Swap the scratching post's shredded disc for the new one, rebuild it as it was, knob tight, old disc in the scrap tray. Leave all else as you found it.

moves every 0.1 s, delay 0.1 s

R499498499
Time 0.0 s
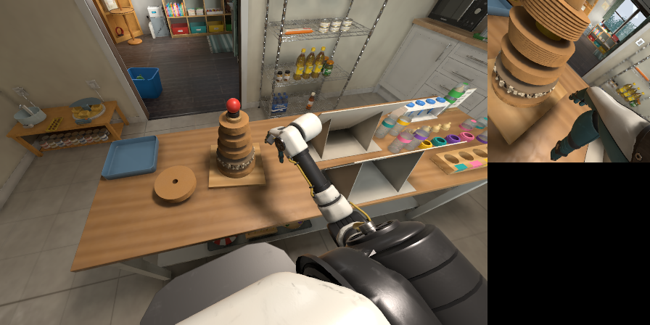C552 R529635372500600500460500592096t515488623i521606624m504606625r487607622l472604602e569619284 E477551

E508500
E527501
E557503
E589504
E619506
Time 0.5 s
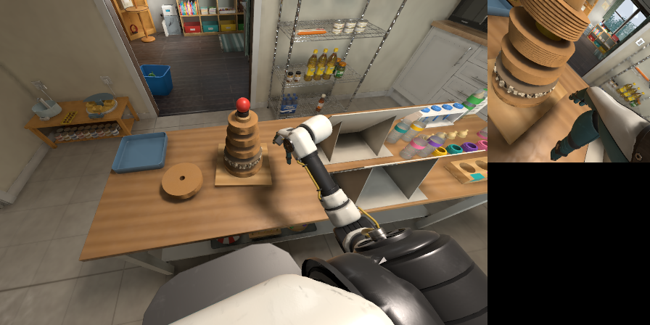C552 R541635369500600500468500595096t515488623i521606624m504606625r487607622l472604602e573619277 E482551

E642506
E658507
E664507
E661508
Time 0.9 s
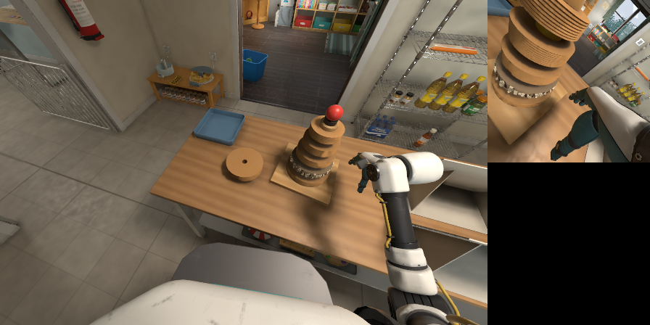C554 R607634327500600500522500598096t515488623i521606624m504606625r487607622l472604602e587619232 E513553

E648507
E627506
E597504
E562503
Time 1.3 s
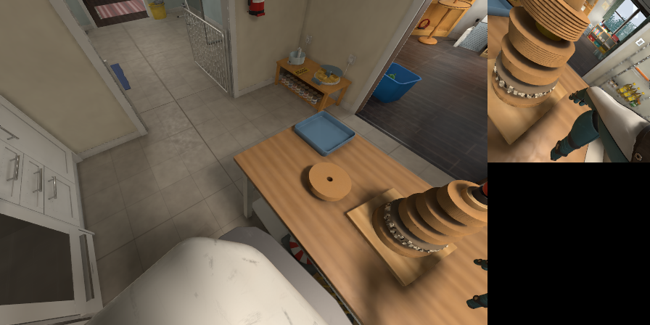C555 R643634243500600500576500565096t515488623i521606624m504606625r487607622l472604602e571618179 E550554

hold
hold
hold
hold
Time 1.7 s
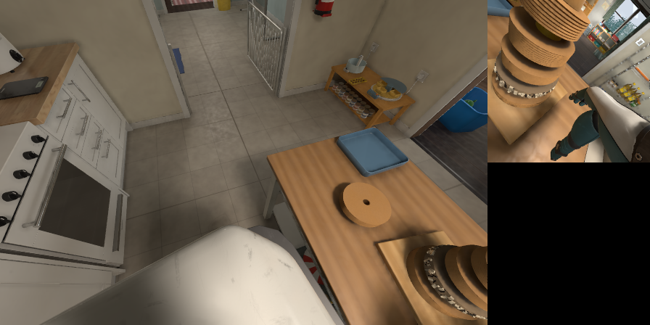C555 R642634213500600500588500548096t515488623i521606624m504606625r487607622l472604602e558618165 E562555

hold
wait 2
B499504497
B496513491
B492526483
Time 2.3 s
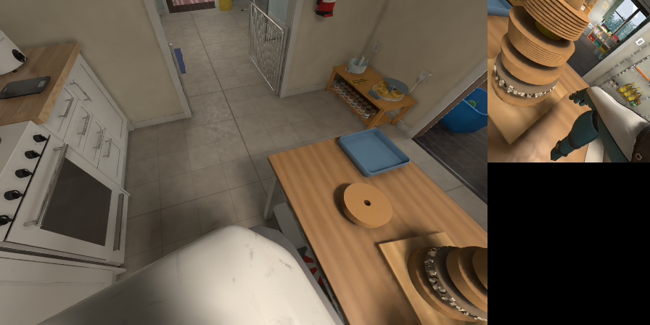C555 R642634212499600500588500548096t515488623i521606624m504606625r487607622l472604602e558618166 E562555

B488537475
R495496504 B485546469
B484552466
B484553465
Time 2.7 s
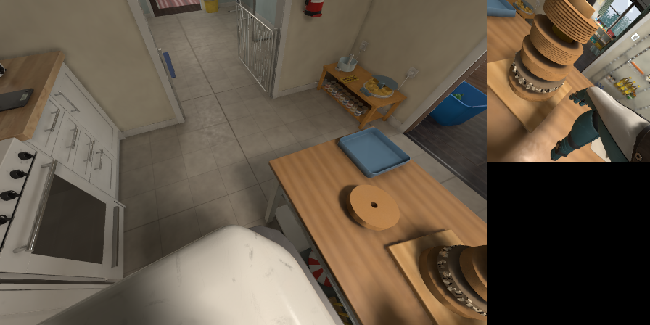C555 R641633213500600500588500548096t515488623i521606624m504606625r487607622l472604602e560619165 E562555

B485552465
B486546468
B488539474
B491528481
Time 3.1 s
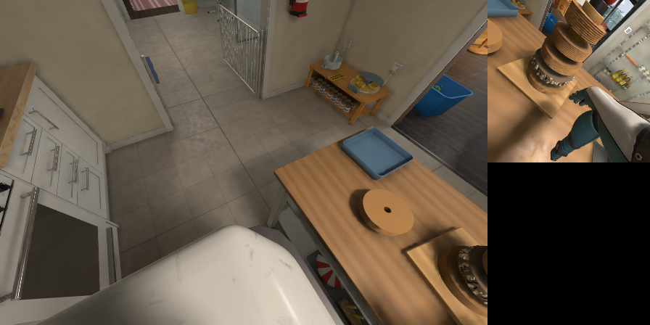C555 R643633212500600500588500547096t515488623i521606624m504606625r487607622l472604602e561618163 E562555

B495517489
hold
hold
hold
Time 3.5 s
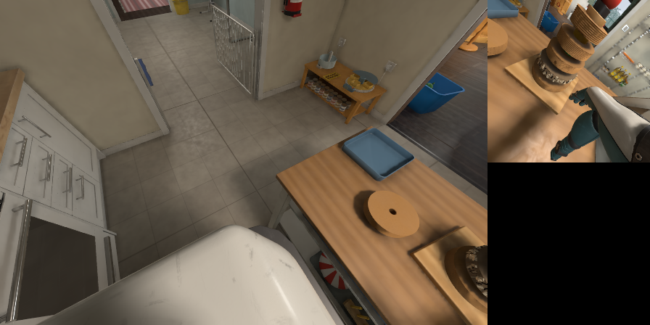C555 R643633211500600500588500547096t515488623i521606624m504606625r487607622l472604602e559618163 E562555

hold
hold
hold
hold
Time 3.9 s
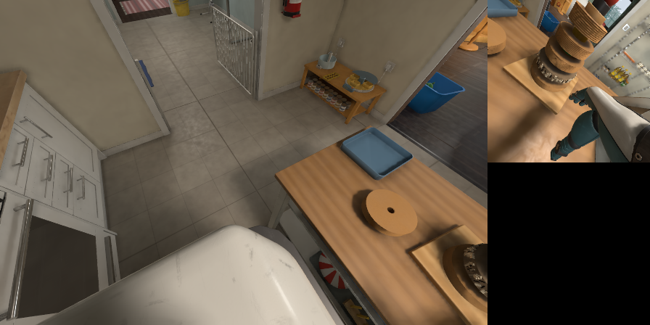C555 R642634212500600500588500548096t515488623i521606624m504606625r487607622l472604602e558618165 E562555

hold
hold
hold
hold
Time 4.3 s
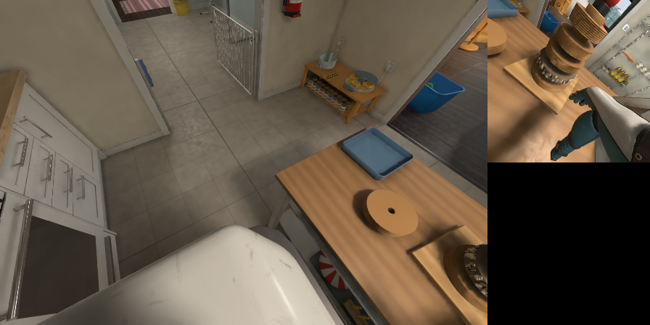C555 R642634212500600500588500548096t515488623i521606624m504606625r487607622l472604602e558618165 E562555

hold
E488497
E464491
E432484
E400477
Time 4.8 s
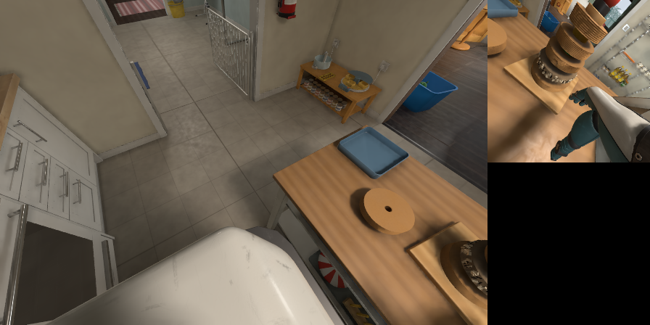C555 R643634218500600500586500551096t515488623i521606624m504606625r487607622l472604602e561618167 E559554

E371470
E351465
E339463
E338463
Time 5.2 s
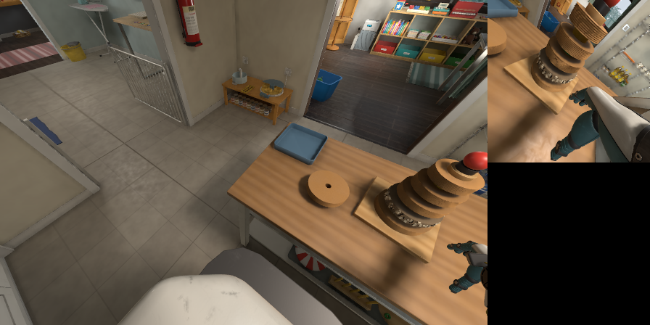C549 R633636284500600500553500585096t515488623i521606624m504606625r487607622l472604602e583620201 E532548

E346465
E365469
E392475
E425482
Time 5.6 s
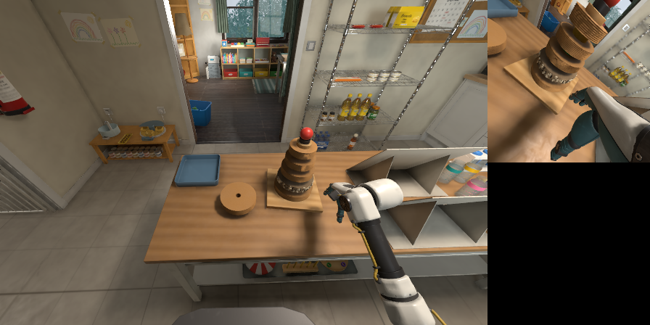C540 R572639352500600500491500600096t515488623i521606624m504606625r487607622l472604602e582623256 E495540

hold
hold
hold
hold
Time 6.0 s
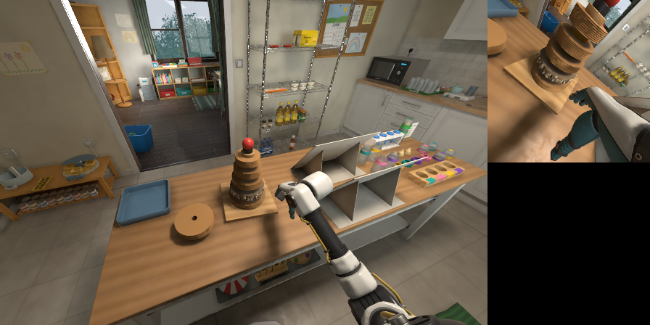C537 R538641366500600500466500594096t515488623i521606624m504606625r487607622l472604602e572625276 E480536

hold
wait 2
R495490507500505501500t500503501i500498501m500499500r500498500l500499501
R491482515500510503500t500513503i500494502m500496500r500495500l500497502
R487474521501515504500t500504501i500498501m500499500
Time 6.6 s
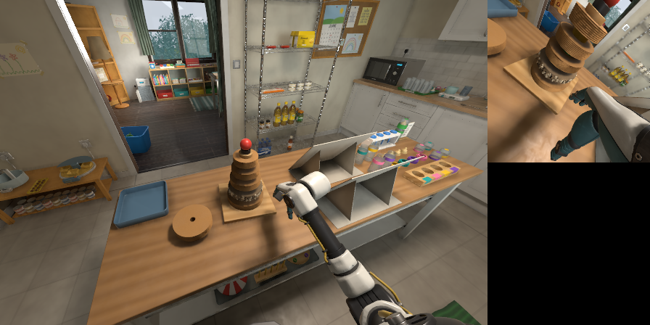C537 R537640367499600500467500594096t515488623i521605624m504606625r487606622l472604602e571625277 E480536

R485471523501517504500t500519503i500490502m500493500r500495500l500496502
R484468524500518504500t500499499i500498500m500495500
R483467524500518504500t500500499i500500499m500495500r500495500l500497501
R483466523500518504500m500496500l500499500
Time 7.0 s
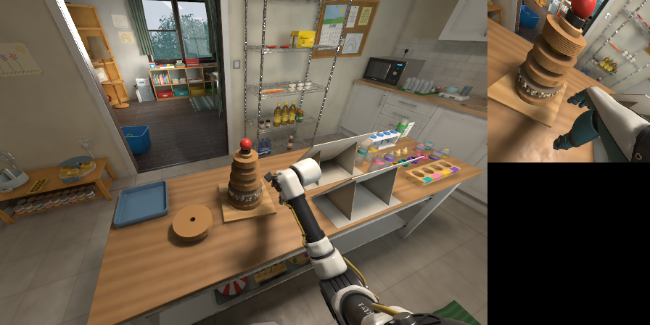C537 R532630376494600501487498599079t515503626i521594628m504600625r488600622l472599605e556625287 E480536

R483465522499518503500t500501499i500499498m500495500r500495500l500496502
R483465521499518502500t500502500i500500499m500499500r500499500l500498501
R482464520498518502500t500515501i500499500m500496500r500498500l500498501
R481463518498518501500t500504500i500502499m500495500r500496500l501497502
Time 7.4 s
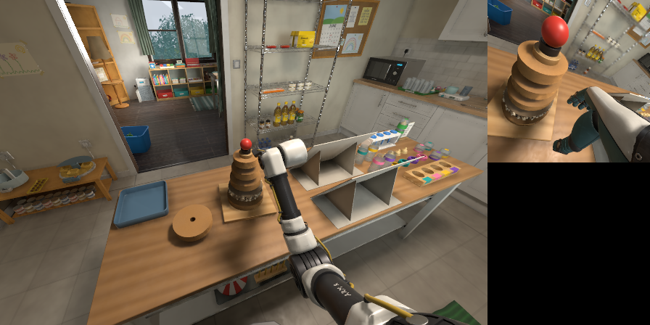C537 R526618385489599501511500599080t515500624i521593627m504595625r488595622l472596606e539619299 E480536

R481461516498517500500t500502500i500493499r500495500l501495502
R479460514499517499500t500498499i500494499m500495500r500495500
R478460512499517499500t500506500i500502500m500498500l500498501
R477459511500518499500t501524498i500495501m500493500r500497500l499500500
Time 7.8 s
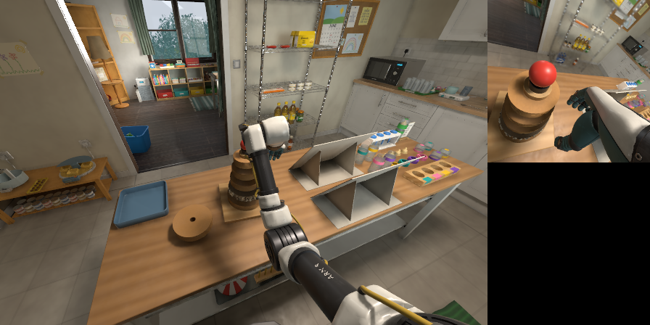C537 R519604392489599501533503594070t515505625i521589626m504590625r488590622l473589609e523608308 E480536

R475459512500518498500t500503500i500498500m500496500r500496500l499499500
R471459515500520497500t500500499i500500499m500498500r500496500
R468461518499522496500t499490500i500497499m500499500
R471473518498521495500
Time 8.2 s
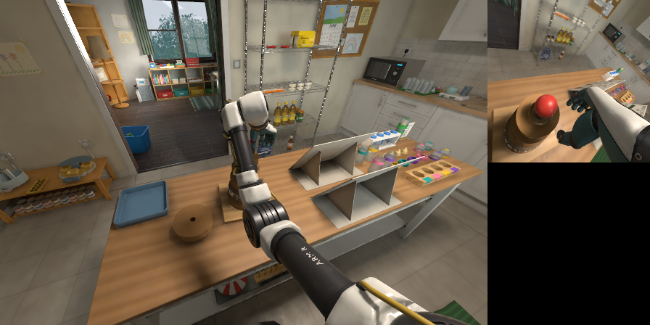C537 R510589397491600503555502583057t515515624i521588626m504585625r488586622l472587609e510592314 E480536

R477487515497518495500
R483498513497515495500
R490499507498510497500
R496499502
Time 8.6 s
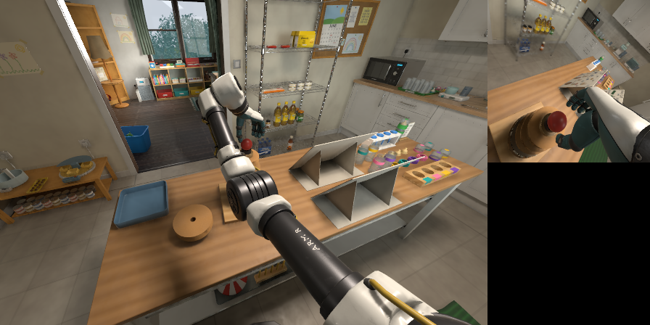C537 R501583404499600501574501567059t515510624i521584626m504584625r488585622l472587609e502572318 E480536

hold
hold
hold
hold
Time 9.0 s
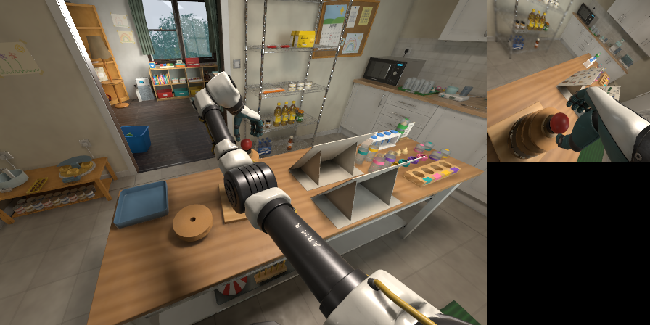C537 R500583404500600500577500564059t515510624i521584626m504584625r488585622l472587609e501568318 E480536

hold
R499498497
R499497497
hold
R499497497
hold
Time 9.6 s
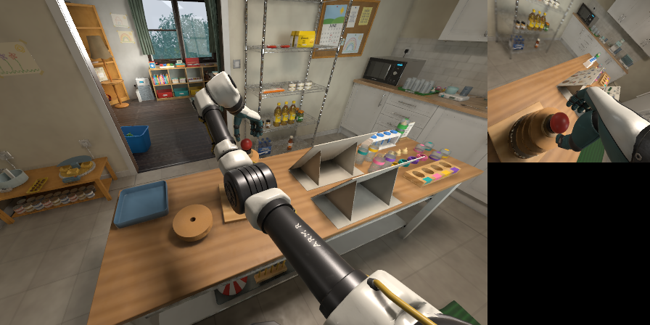C537 R500583404499600500577500564059t515510624i521584626m504584625r488585622l472587609e501568318 E480536

R499498498
R499499498t500498500i500501500m500502500r500501500l500501500
R500507498
R500517498t500499500m500501500l500499500
R501526499m500499500l500499500
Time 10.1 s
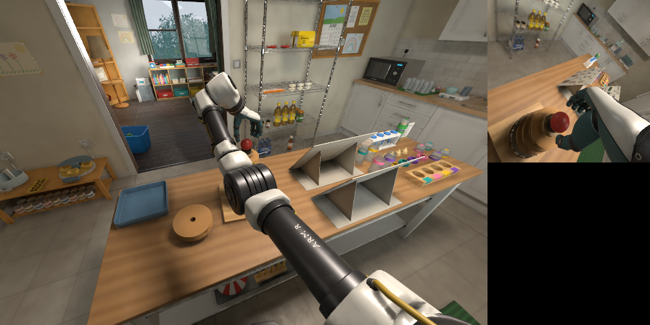C537 R500584404499600500577500564062t515509624i521585626m504586625r488586622l472588609e501569318 E480536

R500527499t500503500i500497500m500497500r500497500l500498500
R500526498t501508500m500498500l500498500
R499523498t500502500i500498500m500498500r500498500
R499515498
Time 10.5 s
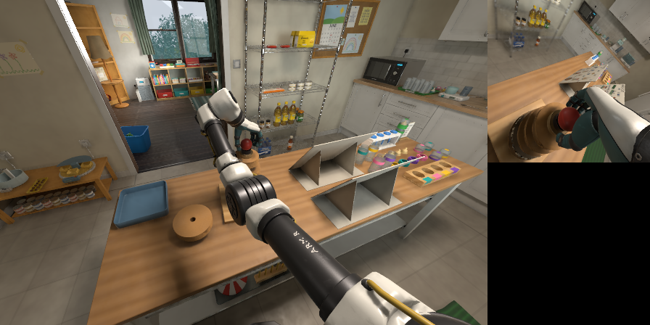C537 R500595404500600500577501564055t515513624i521583626m504584625r488583622l472585610e502576317 E480536

Rt500498500
hold
Rt500503500i500497500m500496500r500496500l500498500
Rt500505500i500495500m500495500r500495500l500496500
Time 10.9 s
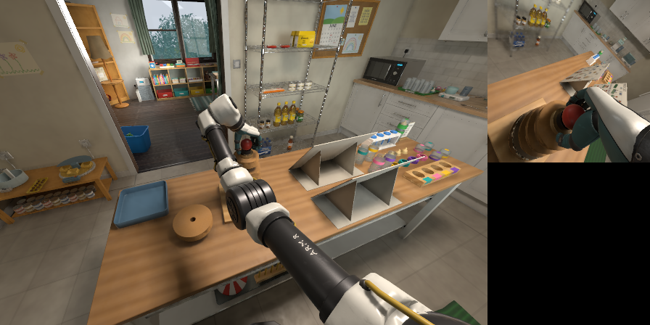C537 R500598404500600500577500564056t515512624i521583626m504583625r488583622l472585610e502579316 E480536

Rm500495500r500495500
Rt500504500i500495500m500495500r500495500l500497500
Rt500504500i500495500m500495500r500495500l500496500
Rt500504500i500495500m500495500r500495500
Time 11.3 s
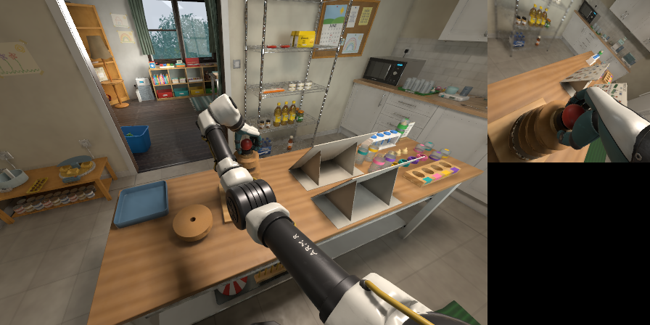C537 R500598404499600500577500564044t515517624i521576626m504576625r488576622l472580610e502579316 E480536

Rt500504500i500494500m500495500r500495500l500496500
Rt500504500i500499500m500495500r500495500l500496500
Rt500504500m500500499r500495500l500496500
R499498498t500499500i500498500m500499500r500495500l500495500
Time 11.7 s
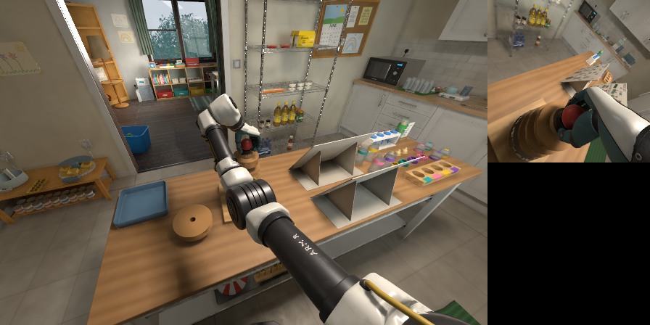C537 R500598404500600500577500564037t515521624i521573626m504572626r488570622l472575610e502579316 E480536

Rt501513497i500490498m500495498l500493500
Rt502529491i500481495m500489497
Rt505542482i499474492m500486496
Rt504540484i499476493
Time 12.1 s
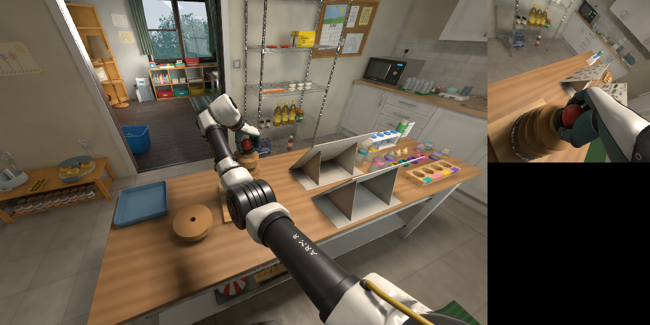C537 R500598404499600500577501564033t515524624i521572625m504571625r488566622l472568610e502579316 E480536

Rt503532488i499479494m501488496r500499500l500499500
Rt504535486i499477493m501487495
Rt505538484i499475492m501485495
Rt504533487i499478493m500487496
Rt503531489i499479494m500488496
Rt504535486i498477493m501487496
Rt504539483i498475492m501486495
R501497498t505540482i499474492m501485495
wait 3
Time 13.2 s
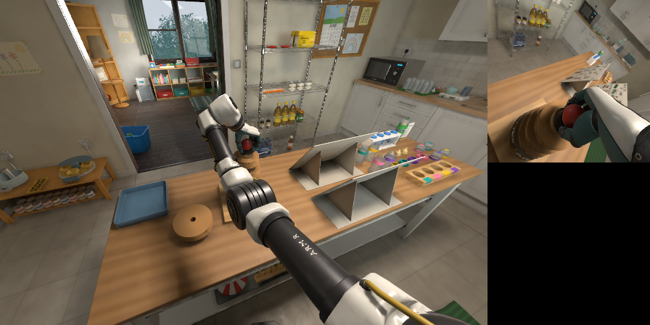C537 R500598404499600500577500564032t515525624i523571626m504572625r488565622l472567610e502579316 E480536

R500497498500482499500
R500497498500464500500
R500498498500452500500
R500498498501450500500
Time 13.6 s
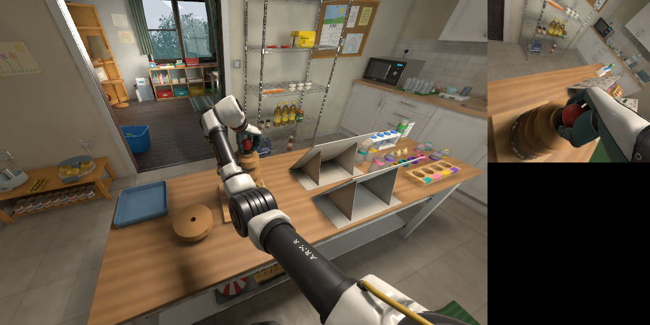C537 R500598404500600499556501583031t518525624i522571626m504571625r488565622l472567610e503584315 E480536

R500498498501450500500
R500498499500450500500
R500498499500450500500
R499498498500450500500t501540482i498474491
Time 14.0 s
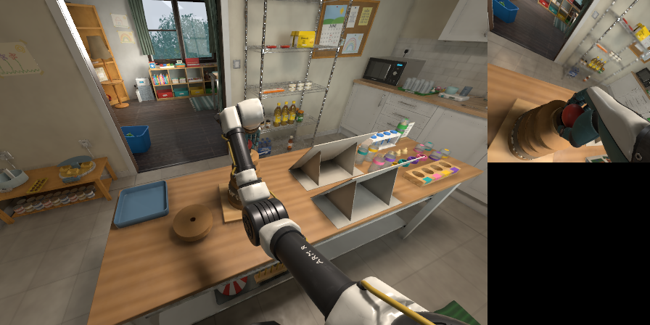C537 R500598404500600499495501600031t518525624i522571626m504571625r488565622l472567610e511593314 E480536

R499498498500449501500
R499498498500450500500
R500498498500449501500
R500498498500451501500
